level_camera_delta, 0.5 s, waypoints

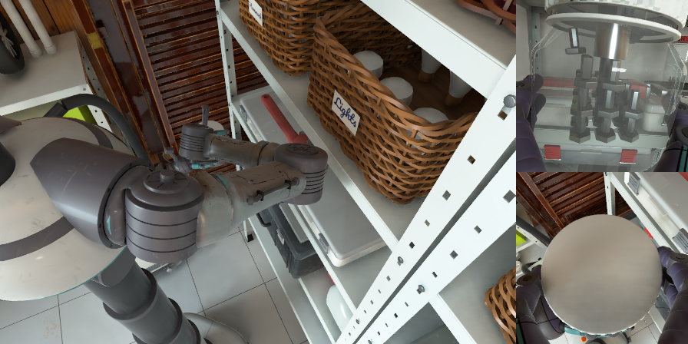R -137 618 591, -2 67 75, 100 4 -1, 72, tips 0 -43 96, 8 41 97, -8 41 96. L -144 674 594, 88 -26 40, 41 0 -91, 81, tips 0 48 96, 8 -44 97, -8 -45 96. Camera 801, -2 79 61, 100 3 0

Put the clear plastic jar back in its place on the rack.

R500500500500500500482t500534497i500472499m500473499 L500500500500500500502t500505499i500495500m500495500
